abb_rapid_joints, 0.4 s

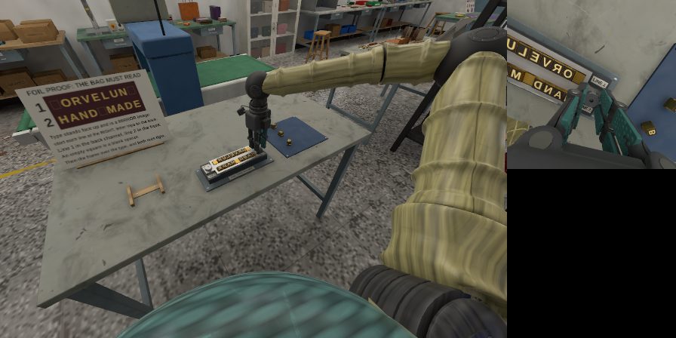R joints 124 51 54 112 -74 -74 30, 685 -260 66, 0 0 -100, 39 -92 0, 23. Torso joints 512. Base. Camera 126 -30 542, 65 -25 -72, -36 -93 0
MoveAbsJ [123.8,51.0,53.7,112.5,-74.1,-74.4,29.6], vmax, fine, tool0;
g_MoveTo 23.4;
Set_torso [512.1];
Set_base [0.0,0.0,0.0];

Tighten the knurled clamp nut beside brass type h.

MoveAbsJ [126.6,49.4,49.7,112.5,-72.4,-72.0,77.9], vmax, fine, tool0;
g_MoveTo 0.3;
